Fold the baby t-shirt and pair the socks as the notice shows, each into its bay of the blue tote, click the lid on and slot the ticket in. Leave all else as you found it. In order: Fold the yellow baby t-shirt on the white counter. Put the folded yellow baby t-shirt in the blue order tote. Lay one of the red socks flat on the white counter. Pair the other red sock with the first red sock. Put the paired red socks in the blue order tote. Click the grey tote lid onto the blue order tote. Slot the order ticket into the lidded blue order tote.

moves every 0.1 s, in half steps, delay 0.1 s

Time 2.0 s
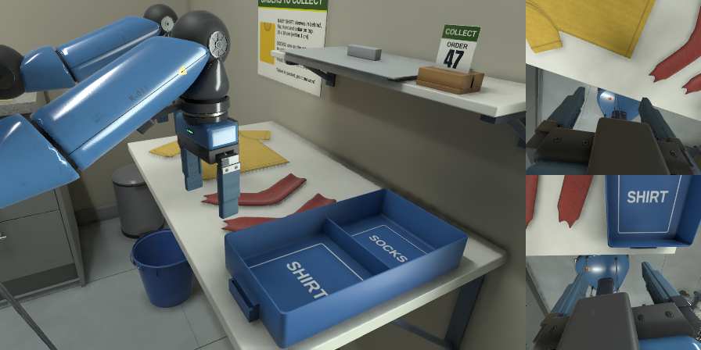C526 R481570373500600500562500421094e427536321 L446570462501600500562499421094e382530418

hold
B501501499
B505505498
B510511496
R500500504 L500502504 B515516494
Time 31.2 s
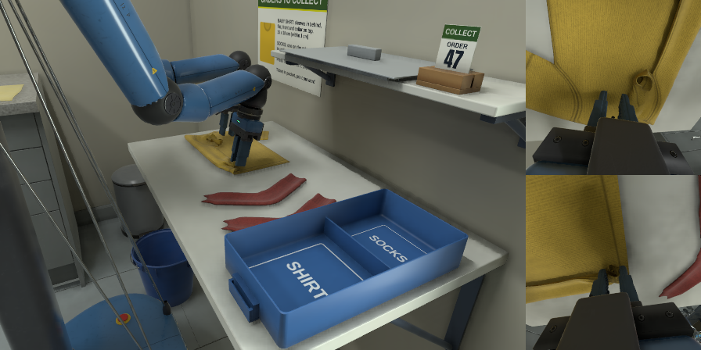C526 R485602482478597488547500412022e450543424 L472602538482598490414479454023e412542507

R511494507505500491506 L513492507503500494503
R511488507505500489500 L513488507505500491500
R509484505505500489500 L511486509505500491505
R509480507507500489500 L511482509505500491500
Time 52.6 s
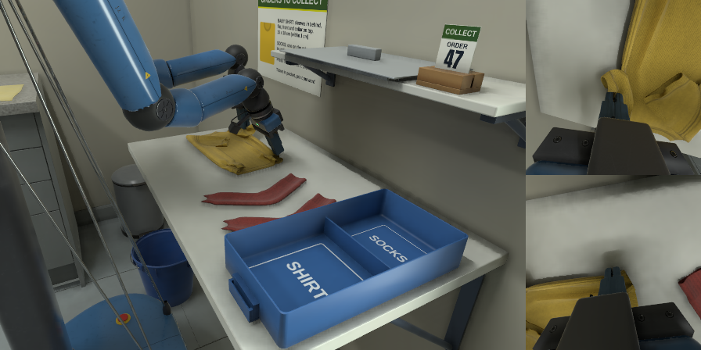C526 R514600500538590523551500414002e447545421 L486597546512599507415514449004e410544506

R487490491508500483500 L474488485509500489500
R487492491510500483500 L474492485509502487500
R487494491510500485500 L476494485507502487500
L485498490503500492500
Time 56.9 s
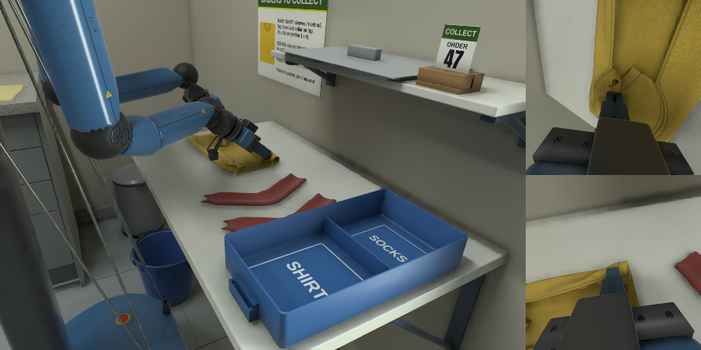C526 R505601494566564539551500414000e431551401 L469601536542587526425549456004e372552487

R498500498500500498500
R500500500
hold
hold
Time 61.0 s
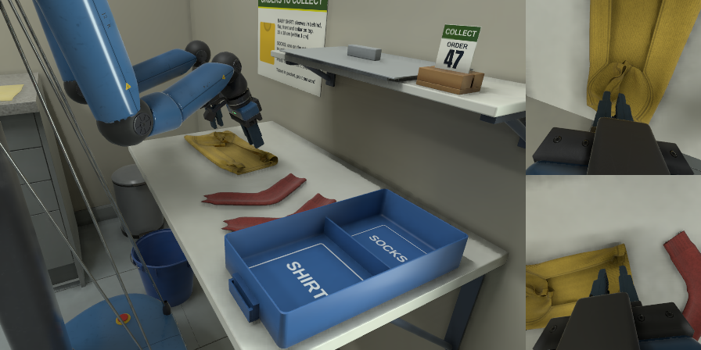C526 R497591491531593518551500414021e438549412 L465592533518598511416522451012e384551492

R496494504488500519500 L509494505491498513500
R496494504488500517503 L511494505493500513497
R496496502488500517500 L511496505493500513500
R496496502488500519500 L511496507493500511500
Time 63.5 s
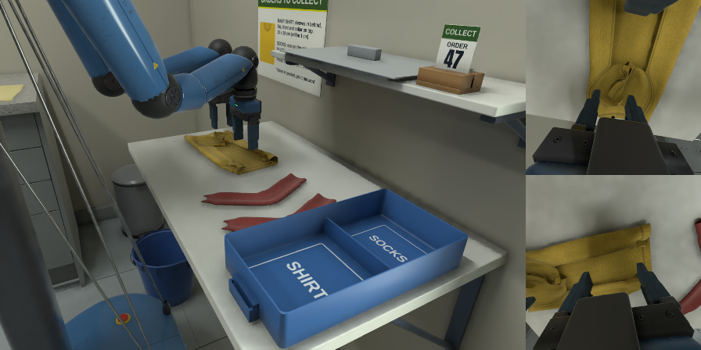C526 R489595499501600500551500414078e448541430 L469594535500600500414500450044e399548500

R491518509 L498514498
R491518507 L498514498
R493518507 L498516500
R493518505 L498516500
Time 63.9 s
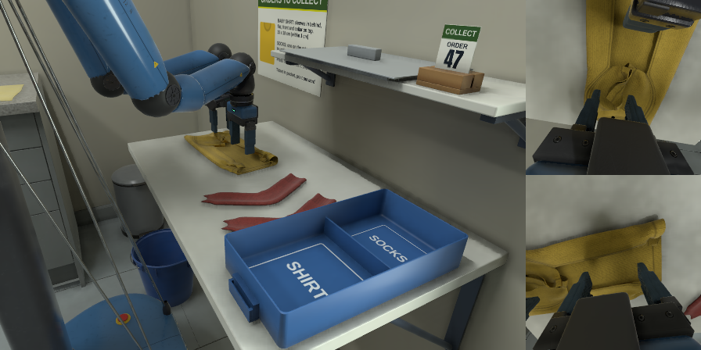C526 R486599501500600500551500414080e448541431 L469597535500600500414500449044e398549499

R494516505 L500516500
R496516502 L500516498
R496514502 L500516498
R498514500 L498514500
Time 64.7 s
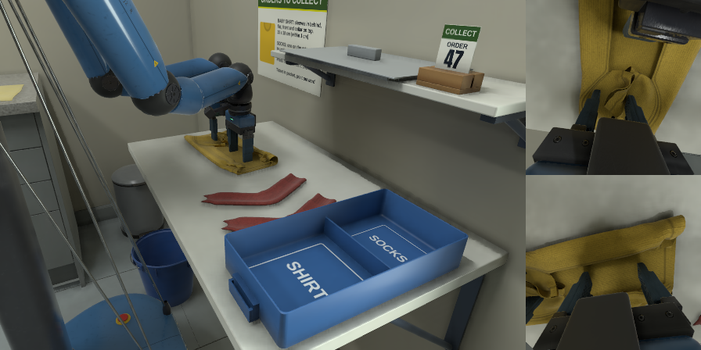C526 R485606502500600500551500414080e447541432 L468604535500600500414500449044e397549499

hold
L498500500
R500502500
hold
R500502500
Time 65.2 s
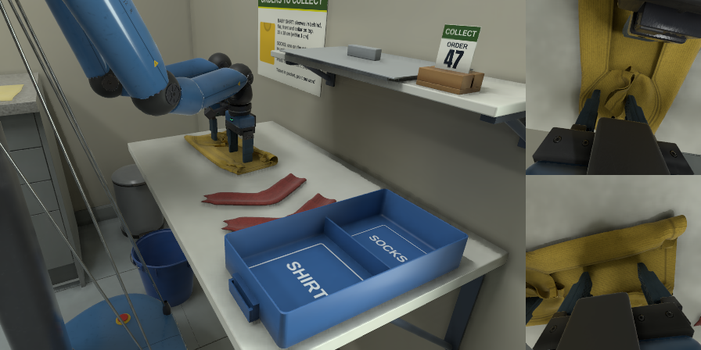C526 R485606502500600500551500414080e447541432 L468603535500600500414500449044e397549499

hold
R500502498
hold
R498502500
R498504500498500500500
hold
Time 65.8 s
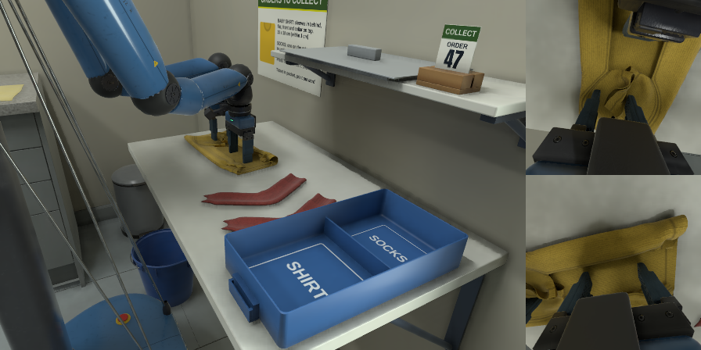C526 R485606502500600500551500414080e447541432 L468603535500600500414500449044e397549499

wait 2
L500500500500500500494
hold
R500504498
hold
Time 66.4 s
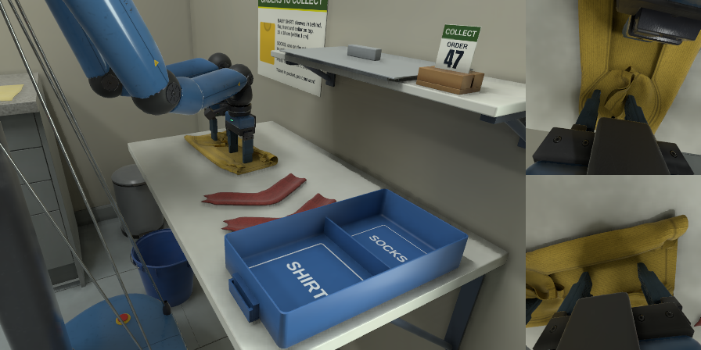C526 R485606502500600500551500414080e448540432 L468603535500600500414500449038e397549499

L500500500500500502495
R500506500 L498500498
L496498496500500500494
L494500497
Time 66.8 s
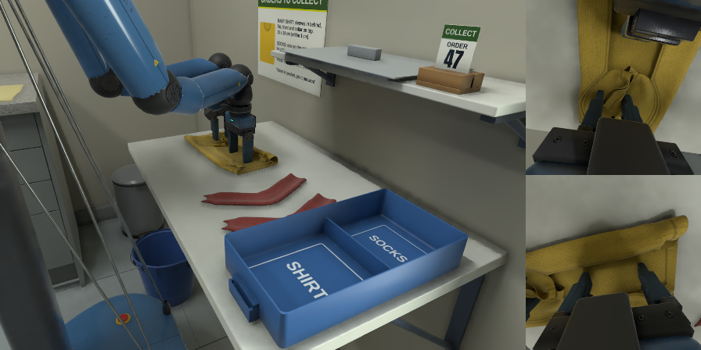C526 R485606502500600500551500414080e448540432 L468603535499600500414500449028e397549499

R500504498 L496500496500500500494
L496500496
L496500498500500500495
R498506498 L494500499
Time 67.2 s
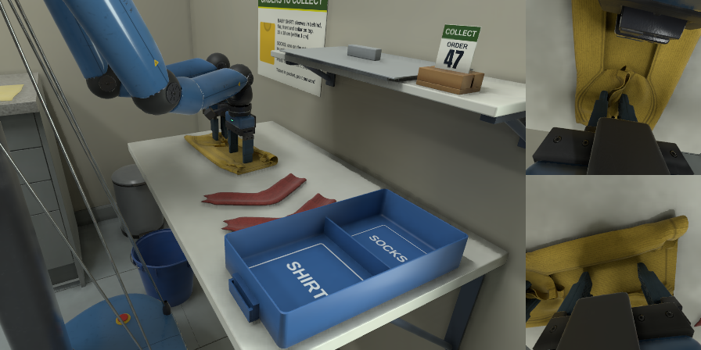C526 R485606502500600500551500414080e448540432 L467603534500600500414500449017e396549498

L494500497500500500494
L496500496
L496500496500500500497
L496500496
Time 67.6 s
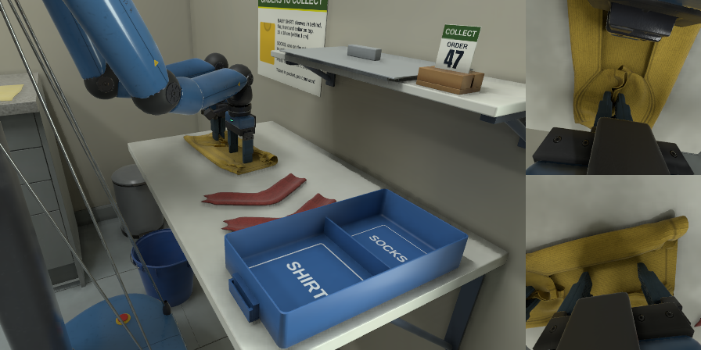C526 R485606502500600500551500414080e448540432 L465603533500600500414500449006e395549497

L494500497500500500495
R500506498 L494500497
hold
hold
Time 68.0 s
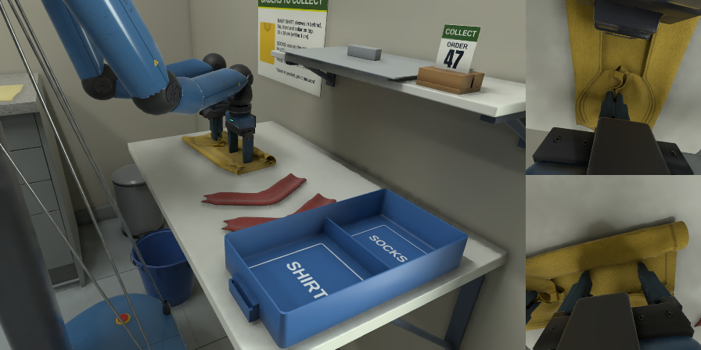C526 R485606502500600500551500414080e448540432 L464603532500600500414500449004e393550497

L500500500
hold
L500498500500500498500
L500494500503500494500
L498492498507500489500
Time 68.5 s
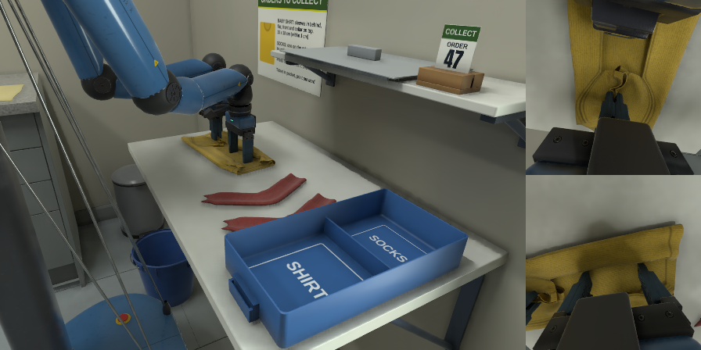C526 R485606502500600500551500414080e448540432 L464603532500600500414500449004e393550497

L496492498507500487500
L498490498509500487500
L498490498508500485500
L496494498510500485500
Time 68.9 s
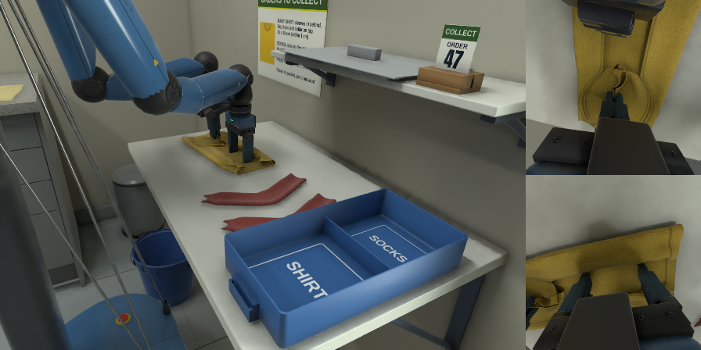C526 R485606502500600500551500414080e448540432 L463601532509599506414511450004e387551494

L496496498510498483500
L496496496510500481500
L494498497512500481500
L494500497512500481500
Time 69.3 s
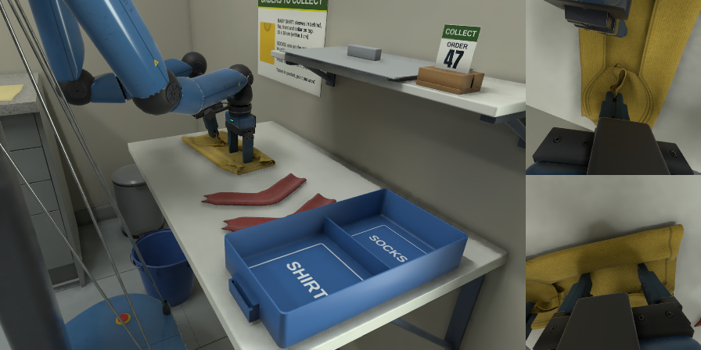C526 R485606502500600500551500414080e448540432 L462600531522597513417525451004e378552489

L494502497512500481500
L493502495512500481500
L493502495512500481500
L494504497510500483500
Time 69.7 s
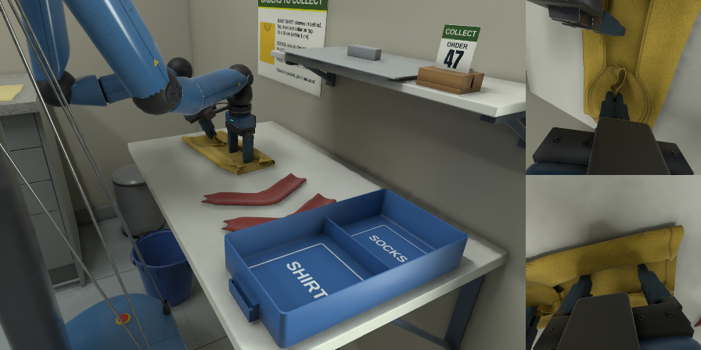C526 R485606502500600500551500414080e448540432 L461600530536591521422541453004e368551484

L494504497510500483500
L494504497510500485500
L494504497509500487500
L496504496505500491500
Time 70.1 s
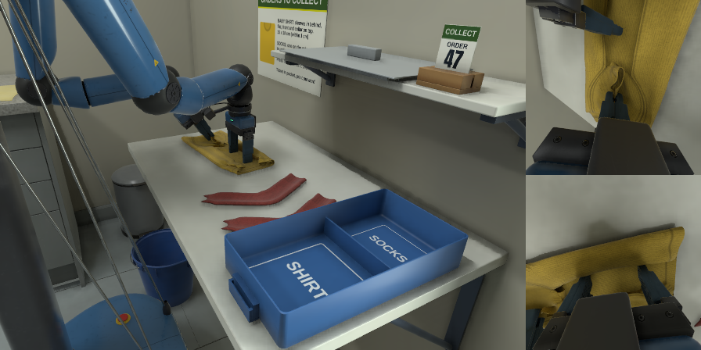C526 R485606502500600500551500414080e448540432 L459601530547584528428554457004e359550481

hold
hold
hold
hold
L500498502500500500514
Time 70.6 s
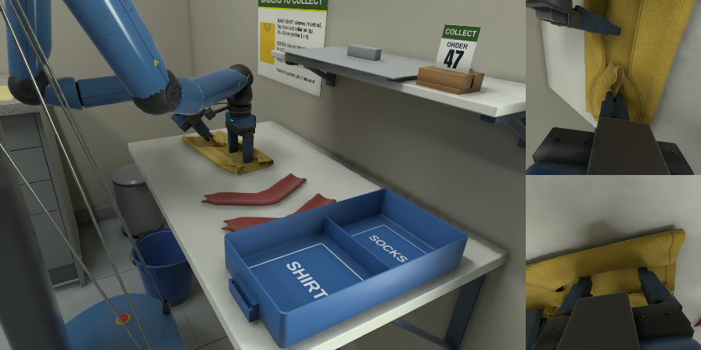C526 R485606502500600500551500414080e448540432 L459601529550581530430558458004e356549480

L500498502500500500506
L500498500
hold
hold
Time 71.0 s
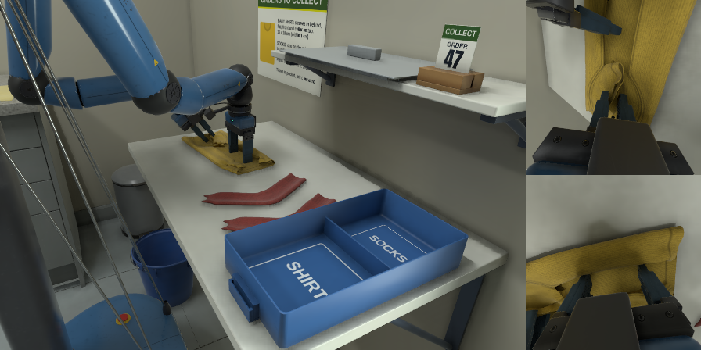C526 R485606502500600500551500414080e448540432 L459601529550581530430558458012e356549480

L502498500500500500497
hold
L500500502500500500509
hold
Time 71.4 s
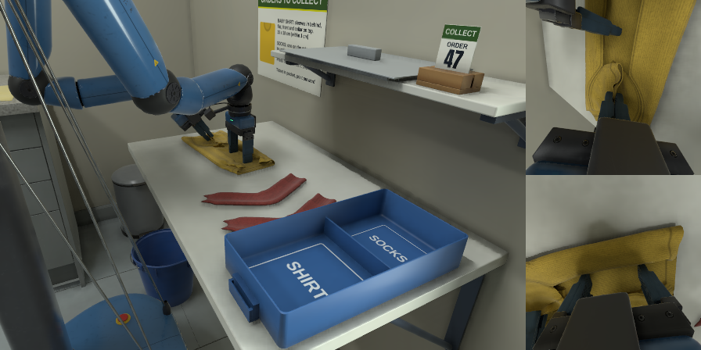C526 R485606502500600500551500414080e448540432 L459601529550581530430558458005e356549480

L500500500
hold
hold
hold
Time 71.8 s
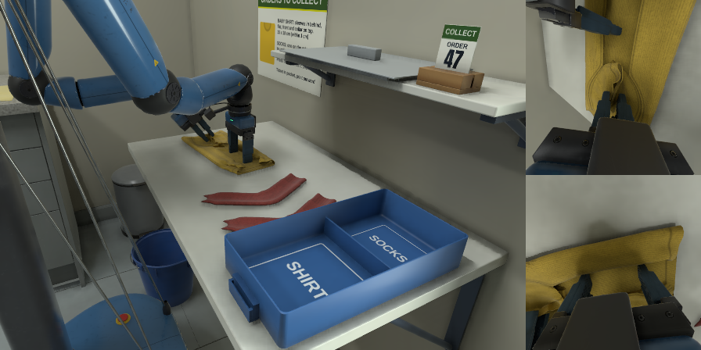C526 R485606502500600500551500414080e448540432 L459601529550581530430558458014e356549480

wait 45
L500500500497500506500
L498502498491500513504
L496502496490500517500
L494504497490500517506
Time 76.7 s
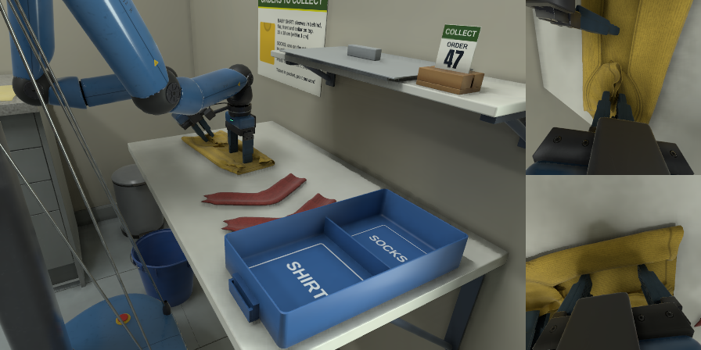C526 R485606502500600500551500414080e448540432 L458601529545585527427552456014e358550480

L491504495488500517500
L489504495488500517504
L489504495490500517500
L491502495490500517500
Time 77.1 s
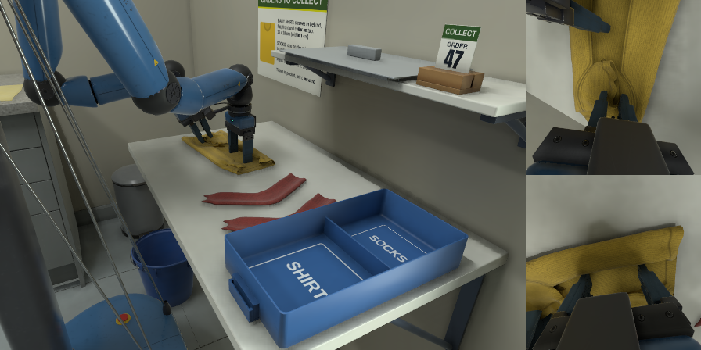C526 R485606502500600500551500414080e448540432 L456602528533592519421538453022e364551483

L491502493490500515500
L491500493491500513500
L489500495493500513500
L489500495493500513500
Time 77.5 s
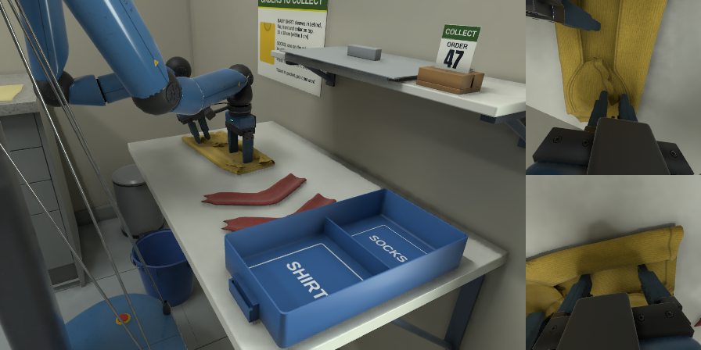C526 R485606502500600500551500414080e448540432 L454602526523597513417526451022e368551485

L489502493493500513500
L491502493493500511503
L494500497493500511500
L496498496493500511500
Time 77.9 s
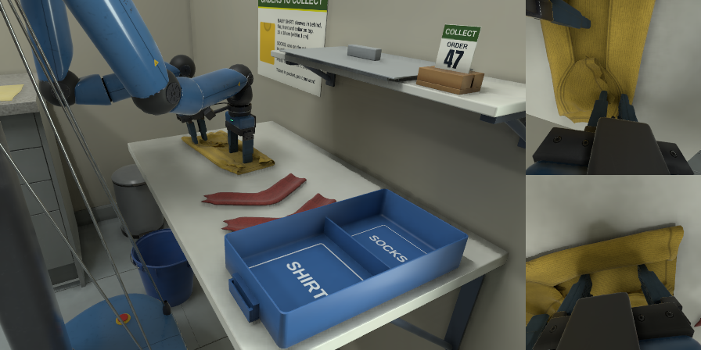C526 R485606502500600500551500414080e448540432 L452602525514599508415516450022e371552486

L496498496493496511500
L498494498495494509500
L498490498497492506500
L498486498496492504500
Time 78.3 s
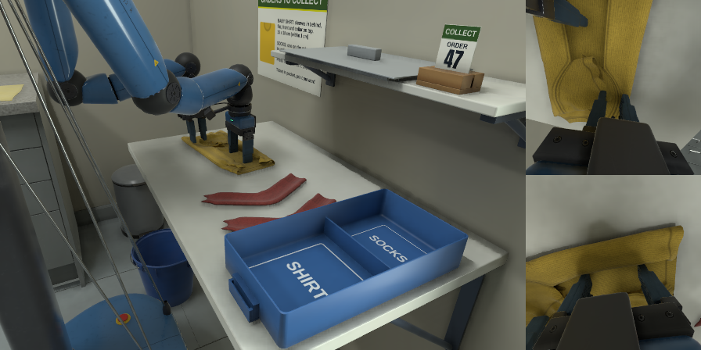C526 R485606502500600500551500414080e448540432 L451601524507600504416508447025e375552488

L500480498494492505500
L500476498495492507503
L500474500497492506500
L500476500497492506500
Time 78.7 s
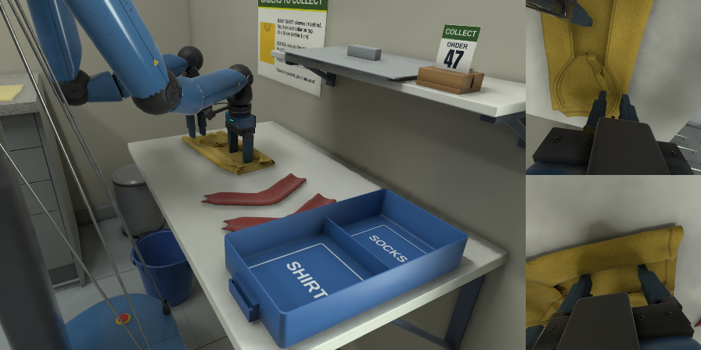C526 R485606502500600500551500414080e448540432 L450597524502600501419503441025e378552489

L500484500
hold
hold
hold
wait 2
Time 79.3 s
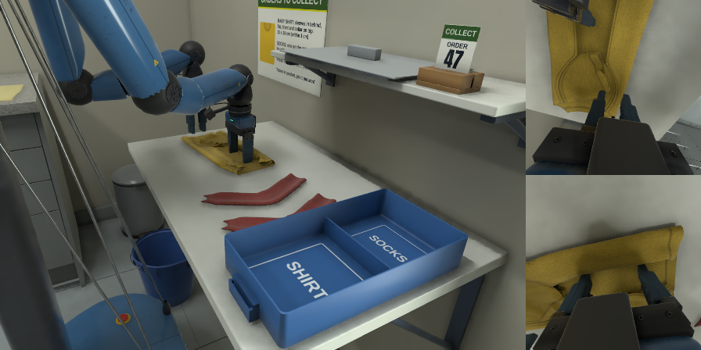C526 R485606502500600500551500414080e448540432 L450594524500600500421500439028e380552490

R500500498 L504496500500492500500
R498492498 L506494501500484500500
R498484498 L508492503500482500500
R500480500 L508490501500482500500
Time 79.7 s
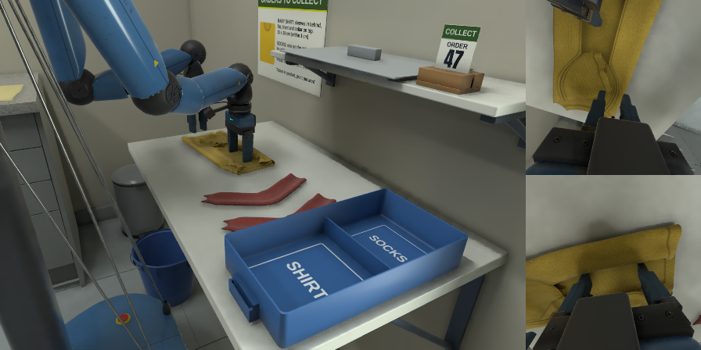C526 R485605502500600500551500414080e447540432 L451593524500600500426500433028e380552490

R498478498 L508488499500478500500
R498478498 L508488501500476500500
R498478496 L510488501500476500500
R497476494500500500494 L512490499500474500500
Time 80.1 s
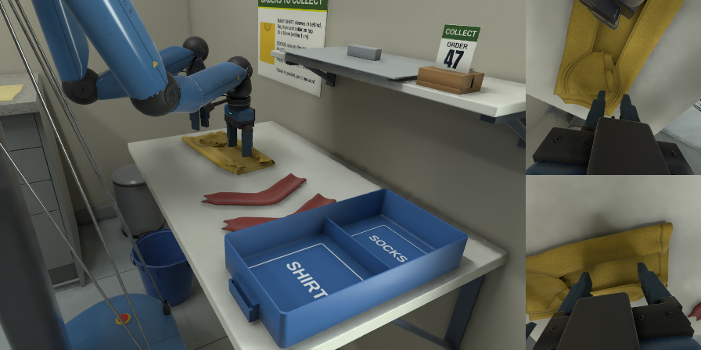C526 R485601502500600500551500414080e447541431 L453591524500600500438500422028e383552491

R500474480500498500500 L512490499500474500500
R504474463500498500489 L512488499500472500500
R506474445500498502500 L512490497500470500500
R510474432500498502495 L514492496500470500503
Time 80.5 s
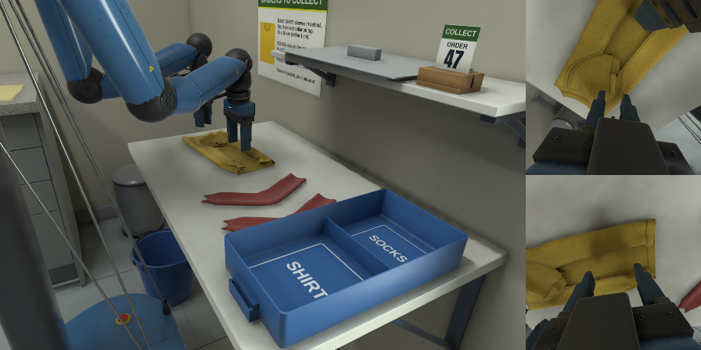C526 R485595496500600500552500415069e446543428 L456588524500600500456500410028e385551492

R511478424500498500500 L514492496500470500500
R513480422500498500495 L514494496500470500500
R514484428498498500500 L514496496500468500500
R515490434498498500496 L514496496500464500500
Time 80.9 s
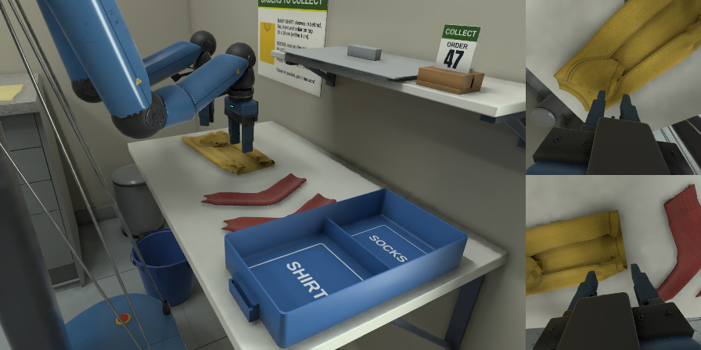C526 R487590480499600501554501416059e443547417 L459587523500600500478500403030e388551493

R513494440498498500500 L514496496500462498500
R512496446498498500497 L515496494500464498500
R512496448500498500500 L515498492500464500500
R512498450500498500496 L515498490500464500500
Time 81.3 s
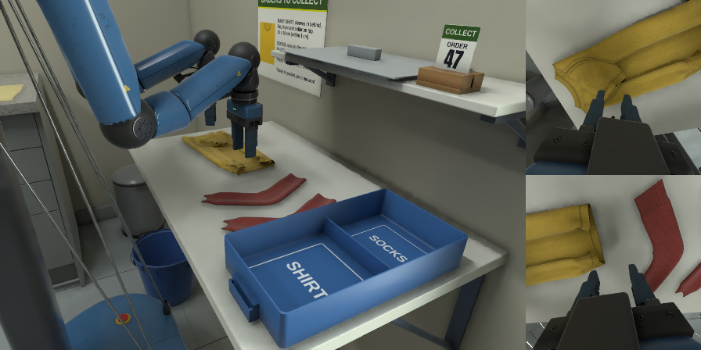C526 R490588467499600500555501416052e440549409 L462586522500600500506500400031e390551494

R513498454 L515498490500466500500
R513498456498498498497 L515496492500468500500
R511498458 L513498492500468500500
R510498463500498500497 L511500491500470500500
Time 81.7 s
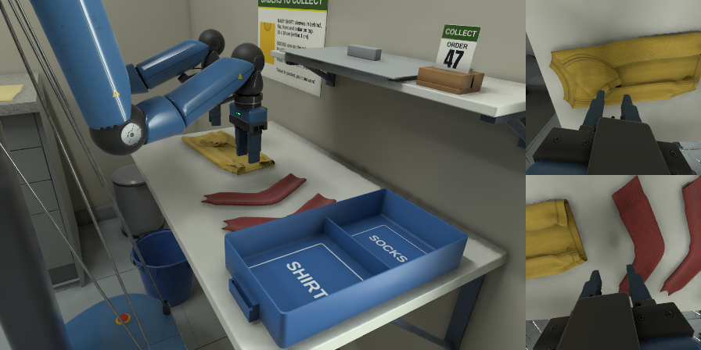C526 R493588457500600500556500417045e438551404 L465586520500600500532500405031e393550494

R510498467 L511500491500474500500
R510500469 L511498491502476500500
R509500471 L511498493502476500500
R507500477 L509498495500480500500
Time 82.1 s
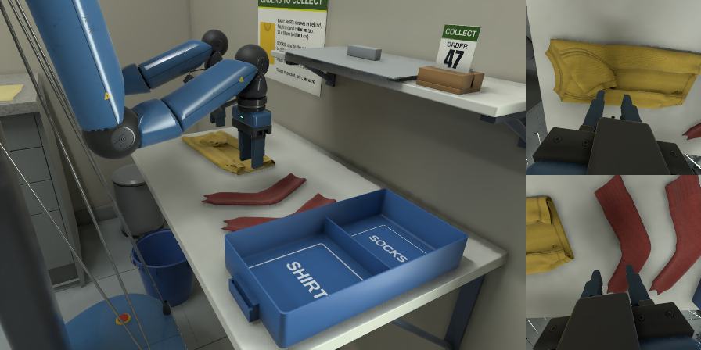C526 R495588449499600500557501418042e436551401 L468586518500600500550500414031e395550494

R505500487 L506500495
R502500496500498500497 L502500498500496500500
hold
hold
